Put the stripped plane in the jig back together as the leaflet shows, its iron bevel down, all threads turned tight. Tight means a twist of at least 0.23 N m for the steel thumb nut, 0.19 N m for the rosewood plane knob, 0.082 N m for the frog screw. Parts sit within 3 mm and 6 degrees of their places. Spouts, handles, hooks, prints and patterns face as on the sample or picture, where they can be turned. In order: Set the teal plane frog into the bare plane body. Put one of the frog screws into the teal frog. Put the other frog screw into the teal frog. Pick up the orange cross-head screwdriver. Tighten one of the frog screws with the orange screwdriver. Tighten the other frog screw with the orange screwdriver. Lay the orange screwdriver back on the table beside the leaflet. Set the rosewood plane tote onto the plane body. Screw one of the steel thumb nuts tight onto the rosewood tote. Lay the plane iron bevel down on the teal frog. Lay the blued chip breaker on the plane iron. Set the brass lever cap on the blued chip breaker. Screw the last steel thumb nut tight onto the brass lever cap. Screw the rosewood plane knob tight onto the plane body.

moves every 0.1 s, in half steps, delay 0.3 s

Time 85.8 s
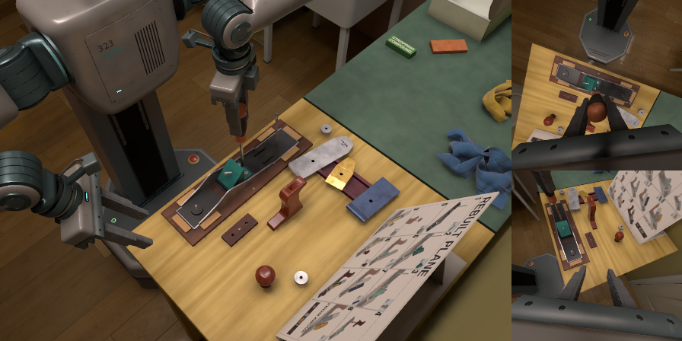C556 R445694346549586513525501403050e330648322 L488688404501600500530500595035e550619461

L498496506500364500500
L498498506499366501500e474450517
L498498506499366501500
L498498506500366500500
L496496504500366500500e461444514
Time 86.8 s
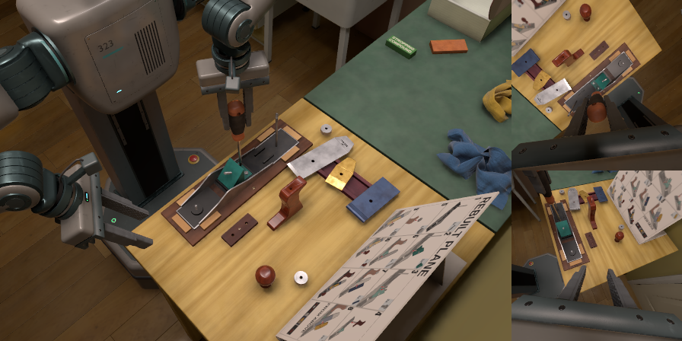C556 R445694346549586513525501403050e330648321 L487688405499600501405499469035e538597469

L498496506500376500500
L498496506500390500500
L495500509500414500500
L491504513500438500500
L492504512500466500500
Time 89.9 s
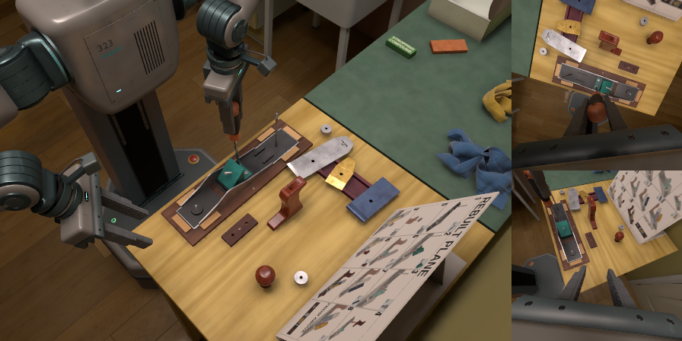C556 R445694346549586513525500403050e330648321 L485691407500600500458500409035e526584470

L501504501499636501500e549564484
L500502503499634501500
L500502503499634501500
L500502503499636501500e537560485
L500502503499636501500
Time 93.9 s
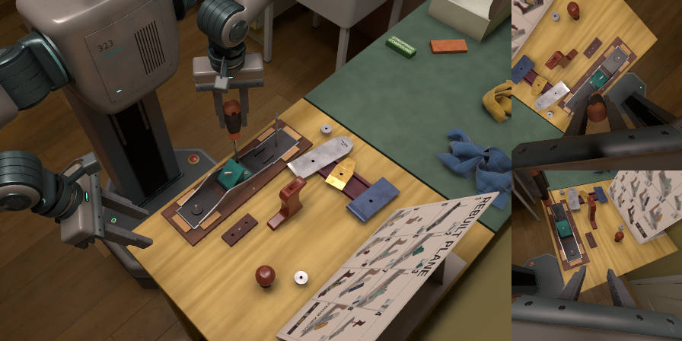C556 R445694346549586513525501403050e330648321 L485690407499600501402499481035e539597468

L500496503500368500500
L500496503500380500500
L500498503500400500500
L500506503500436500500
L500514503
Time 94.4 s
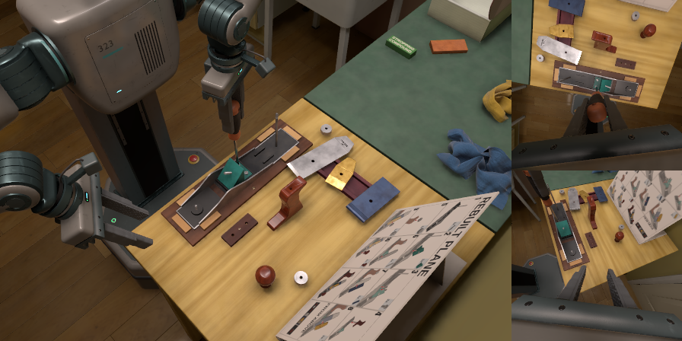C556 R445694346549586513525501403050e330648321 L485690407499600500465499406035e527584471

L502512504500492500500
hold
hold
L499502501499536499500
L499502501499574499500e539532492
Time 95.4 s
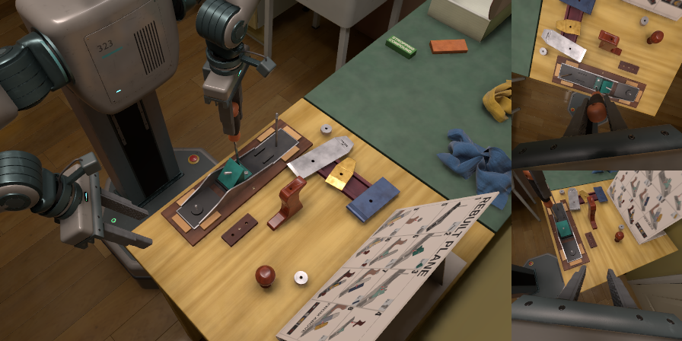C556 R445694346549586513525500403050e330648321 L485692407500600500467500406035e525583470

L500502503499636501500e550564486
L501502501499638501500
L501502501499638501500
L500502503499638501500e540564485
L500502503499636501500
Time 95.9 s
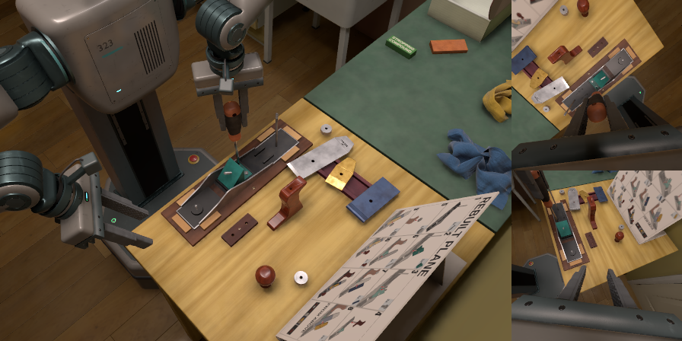C556 R445694346549586513525501403050e330648321 L485692408501600501401501490035e537596467

L499504501499636501500e532558485
L499504501499636501500
L500504500500638503500e527558484
L501504501500638503500
L501504501500636503500
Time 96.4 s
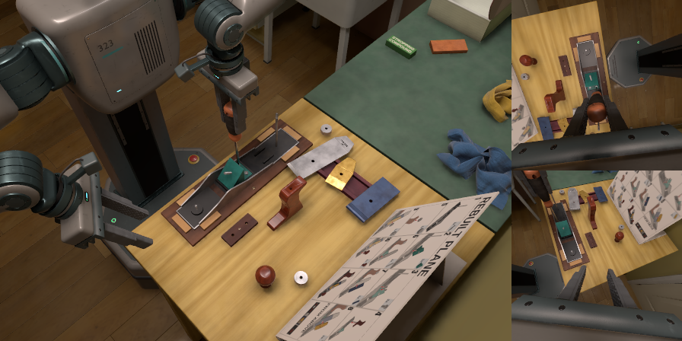C556 R445694346549586513525500403050e330648321 L485692408502600501441501581035e545608464

L500504503499636501500e522558487
L499504501499636501500
L499504501500638500500
L499504501500638500500e518554486
L500504503499636501500
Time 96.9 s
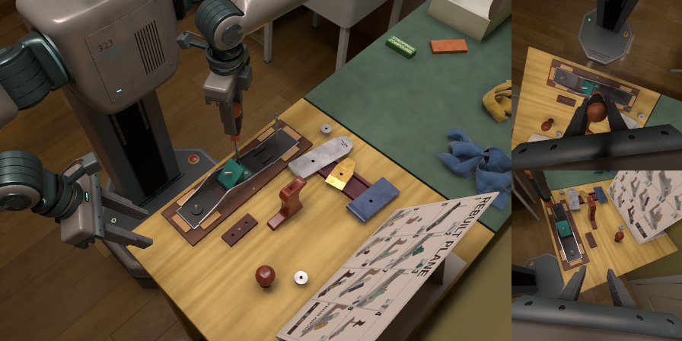C556 R445694346549586513525501403050e330648321 L485692407502600500540500592035e550619461

L500504503499626501500
L500502503499608501500e511544491
L499496501
L499488501500514500500
L500486503499462501500
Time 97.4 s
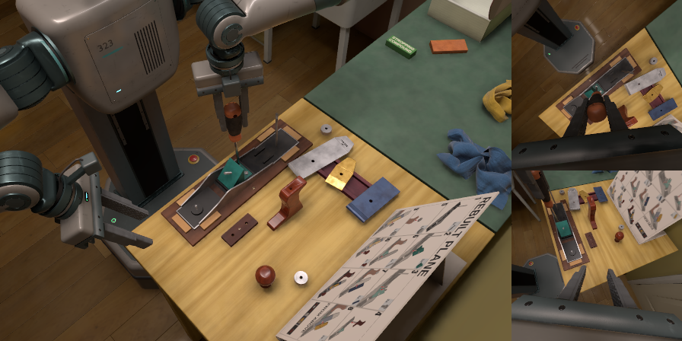C556 R445694346549586513525500403050e330648321 L485692407501600499597499523035e553630458

L499490504499428501500
L500496506499400501500e492464515
L500498503500382500500
L500496503500370500500e487450515
L500496503500368500500
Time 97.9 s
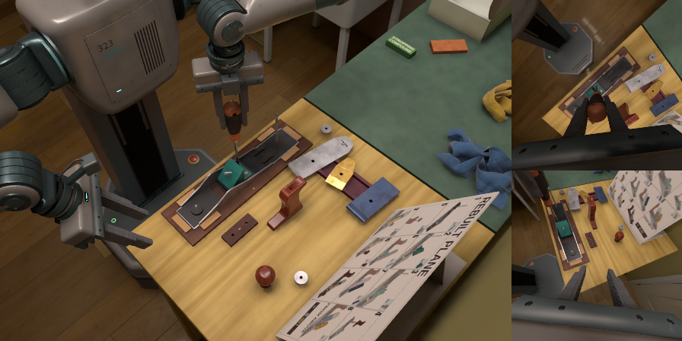C556 R445694346549586513525501403050e330648322 L485690407500600499598500517035e553630458

L500498503499366501500e484452518
L500498503499366501500
L500498503499366501500
L500496503499368501500e481454515
L500498503500368500500
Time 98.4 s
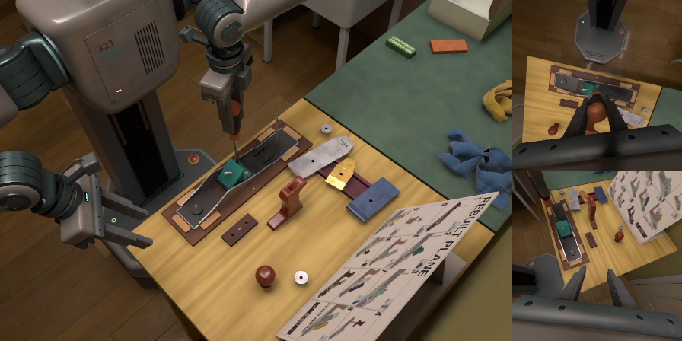C556 R445694346549586513525501403050e330648322 L485690407501600500532500595035e550619461

L500498503500366500500e474446514
L499498504500366500500
L499496504499366501500
L499496504499368501500e468448517
L500498503499368501500
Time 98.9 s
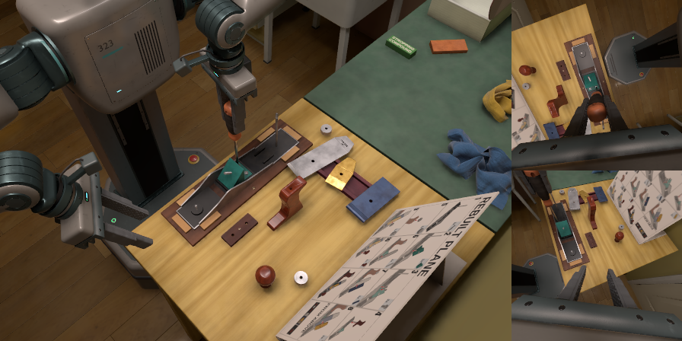C556 R445694346549586513525501403050e330648321 L485691407500600501435500576035e545608464

L500498503500366500500
L500498503500366500500e454444513
L500496503500366500500
L500496503500368500500
L500496503500368500500
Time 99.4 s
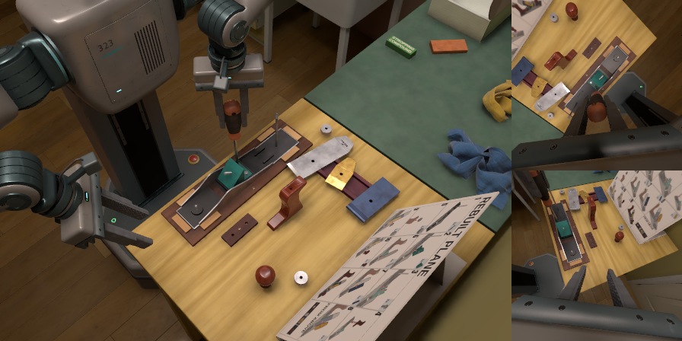C556 R445694346549586513525501403050e330648321 L485690407499600500401499483035e538596468

L500498503500370500500e434440505
L500498503500380500500
L500498503500398500500
L500506503500434500500
L500512503
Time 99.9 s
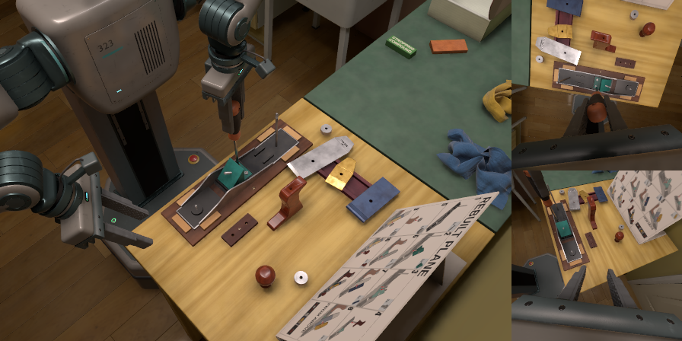C556 R445694346549586513525501403050e330648321 L485690407499600500463499407035e526583471

L500512503
L502510504
hold
hold
L500510503500536497500
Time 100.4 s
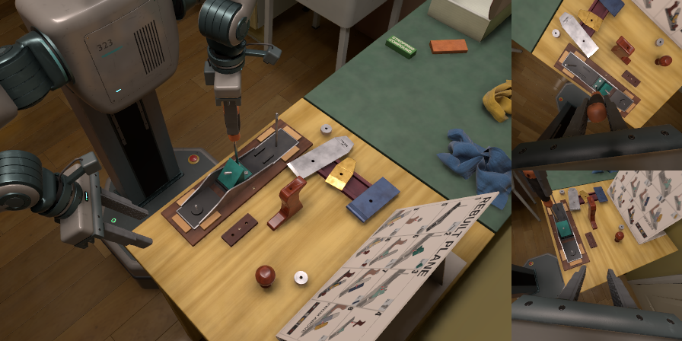C556 R445694346549586513525500403050e330648321 L485691407499600499501499400035e518577471

L500510503500572497500
L502510504501606499500
L504510504500624500500
L503510505500634500500
L502508504500636500500e563568484
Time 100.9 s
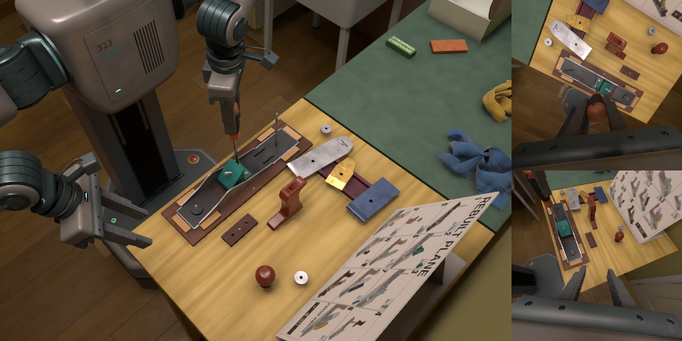C556 R444694346549586513525500403050e330648321 L484691407500600499475499403035e521579471

L500504503499636501500e556564485
L500504503499638501500
L500504503499638501500
L501504501499638501500e544566483
L501504501500636503500
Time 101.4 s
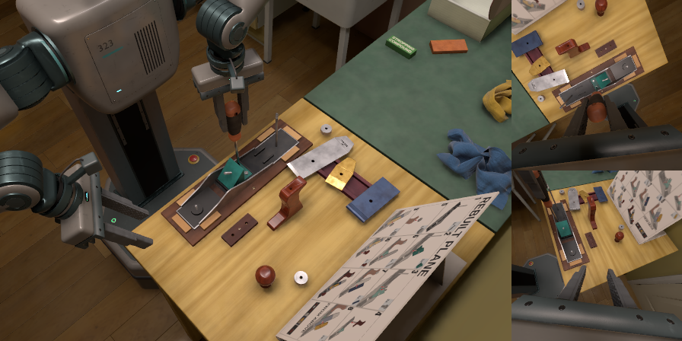C556 R445694346549586513525500403050e330648321 L485691408500600501405501469035e534592468

L499502501500636500500
L499502501500636500500e533558484
L500502503499636501500
L501502501500636503500e529556488
L501502501500636503500
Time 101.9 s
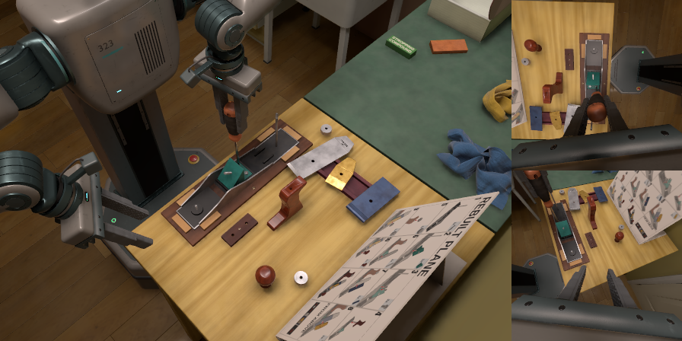C556 R445694346549586513525500403050e330648321 L485692407502600501426501567035e543605465

L500502503500638500500
L499502501500636500500e523556486
L499500501500636500500
L501500501500636500500e519554488
L500500503499636501500
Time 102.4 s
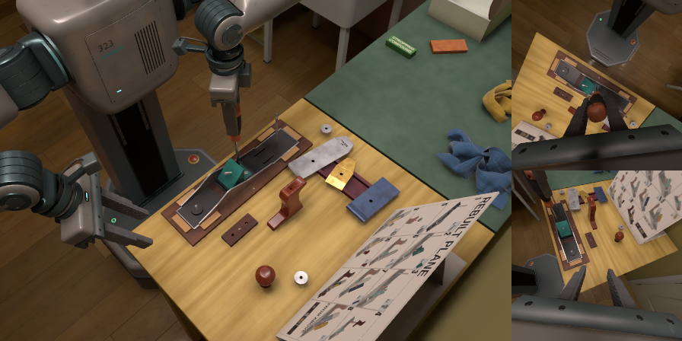C556 R445694346549586513525500403050e330648321 L485692407502600500521500598035e549616462

L500500503499634501500e516550491
L499500501500624500500
L499498501500604500500
L499492501500558500500
L500484503499510501500
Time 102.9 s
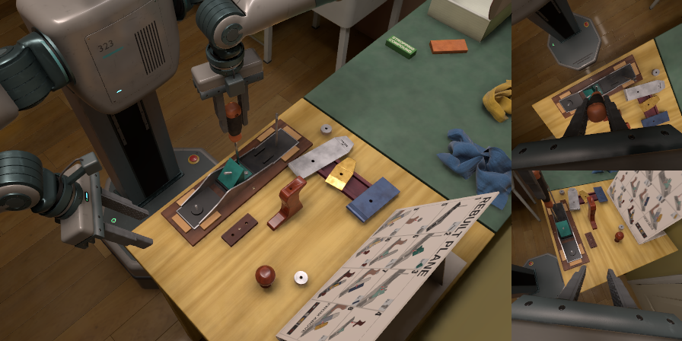C556 R445694346549586513525500403050e330648322 L485692407501600499595499532035e552627459

L500484503499460501500e496478510
L500490503499426501500e494468513
L500496503500398500500e492464512
L500498503500382500500
L500498503500372500500e487452515
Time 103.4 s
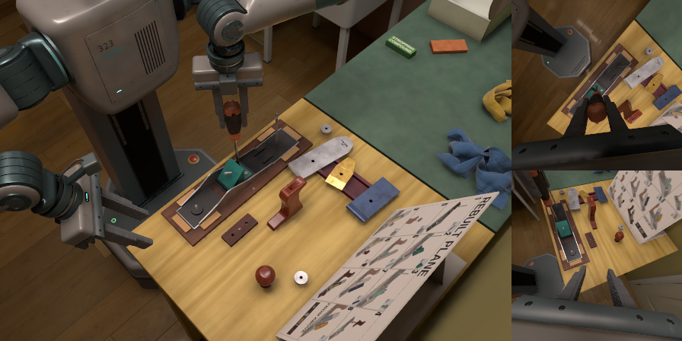C556 R445694346549586513525501403050e330648322 L485690407500600499599500512035e553630458

L500498503499368501500
L500496503499366501500
L500498506499366501500e483454517
L502498504499366501500
L499498504500366500500
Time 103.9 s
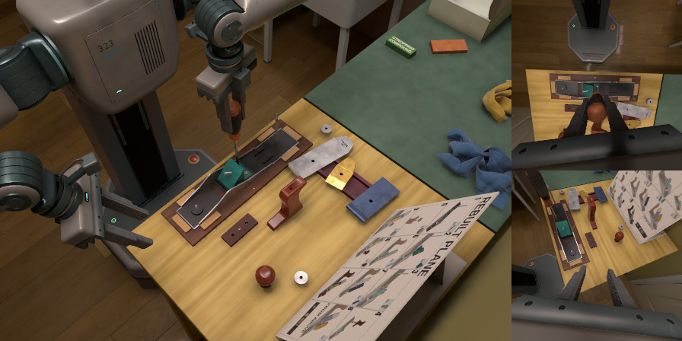C556 R445694346549586513525501403050e330648321 L485690407501600499549500587035e550620461

L500498503500366500500e475450513
L500496503500368500500
L500496503499368501500e471448517
L499498504499368501500
L500498503499366501500e464446516
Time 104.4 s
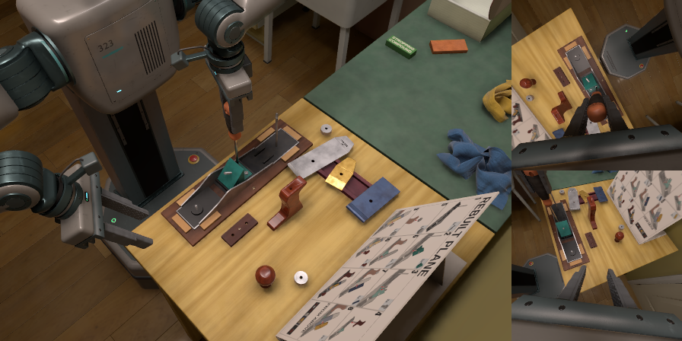C556 R445694346549586513525501403050e330648321 L485690407501600501450500587035e546609464

L500498503500366500500
L500496503500366500500
L499496504500366500500
L500498503500368500500e447442512
L500498503500368500500
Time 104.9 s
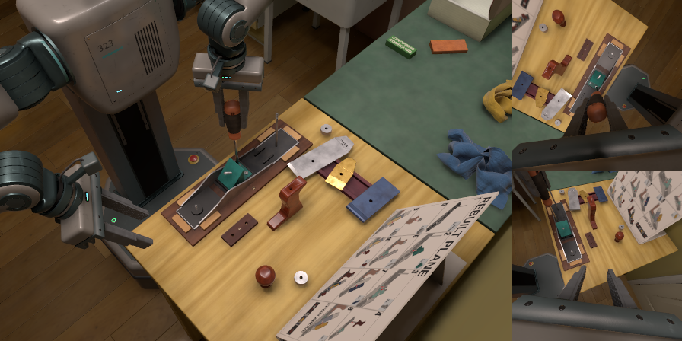C556 R445694346549586513525501403050e330648321 L485690407499600501400499502035e539597468

L500498503500368500500
L500496503500368500500
L500498503500380500500
L500498503500398500500
L500506503500436500500e477486493
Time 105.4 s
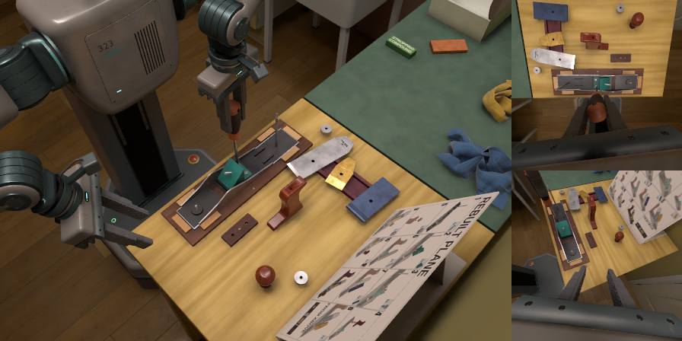C556 R445694346549586513525501403050e330648321 L485690407499600500447499415035e527584471

L500512503500470500500e503506487
L500512503e515514486
Le509510492
hold
hold
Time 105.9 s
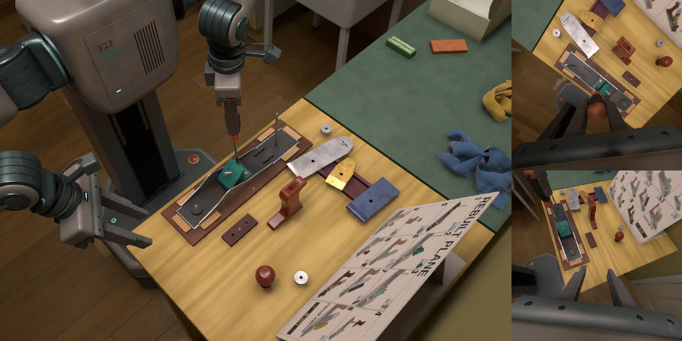C556 R445694346549586513525500403050e330648321 L485692407499600500502500400035e518577471

hold
L500500503499536501500
L500500503499574501500
L500500503499608501500
L500500503499624501500
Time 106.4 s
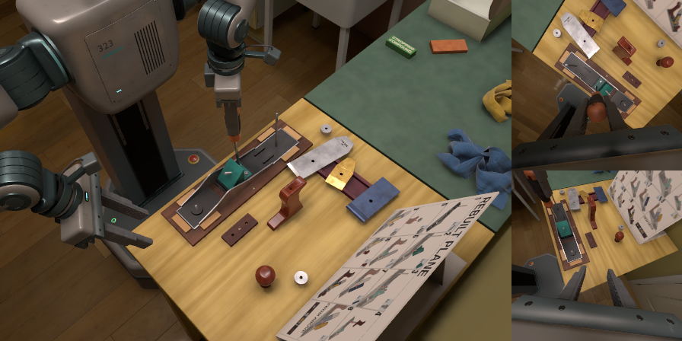C556 R445694346549586513525500403050e330648321 L485692407500600500501500400035e519578471

L500500503499632501500
L500500503499634501500e560564487
L501502501499634501500
L501502501499634501500
L500502503499634501500e545562486
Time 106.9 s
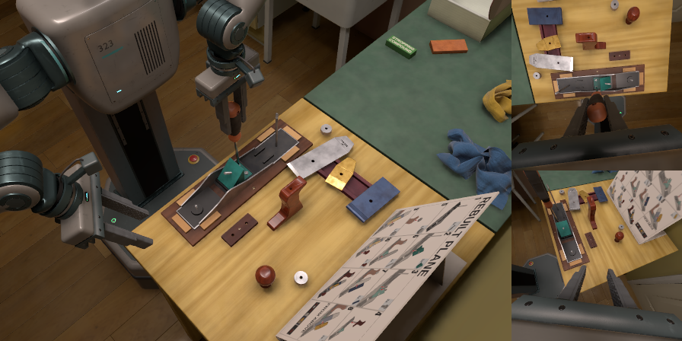C556 R445694346549586513525500403050e330648321 L485692408500600500425500434035e531588469

L500502503499634501500
L499502501499636501500
L499502501500636500500e534558482
L499502501500634500500
L500502503499634501500e528554487
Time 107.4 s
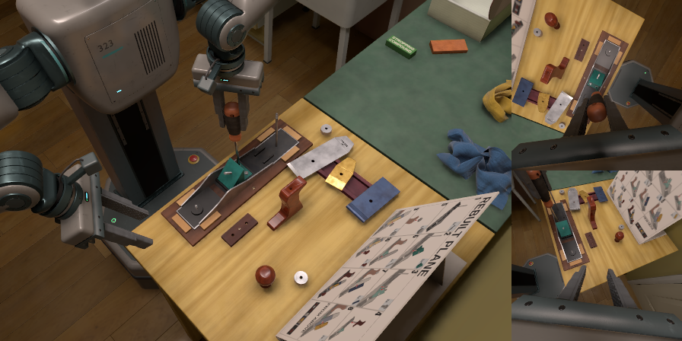C556 R445694346549586513525500403050e330648321 L485692408501600501405500532035e541601466

L500502503499634501500
L500502503499634501500
L499502501500634500500e523556486
L499502501500634500500
L499502501500636500500e518550486
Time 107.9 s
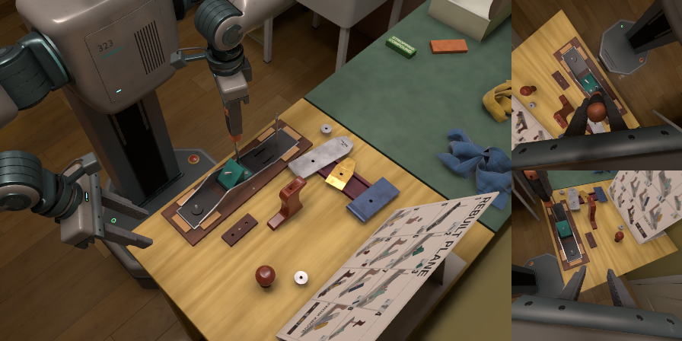C556 R445694346549586513525500403050e330648321 L485692407502600500480500598035e547613463

L499502501500636500500
L500504503500636500500e516550488
L500504503500632500500
L500504503500624500500
L499502501500608500500e509540490
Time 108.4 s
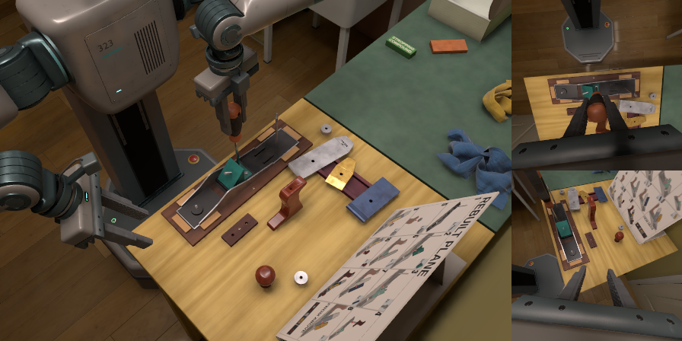C556 R445694346549586513525500403050e330648321 L485692407502600499574499567035e551624459

L499494501500562500500
L499488501499510501500
L499486504497460500500
L499490504497426500500
L500496506500400500500e492462512
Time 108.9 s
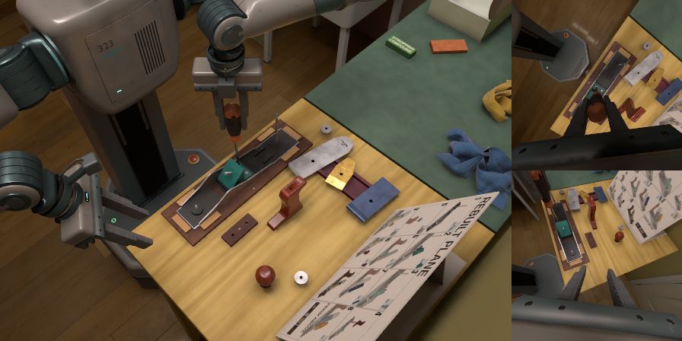C556 R445694346549586513525501403050e330648321 L485692407501600499600499496035e553632457

L500498503500382503500
L500498503499372501500e488452516
L500498503499368501500
L500496503500366500500e484452515
L499496504499366501500
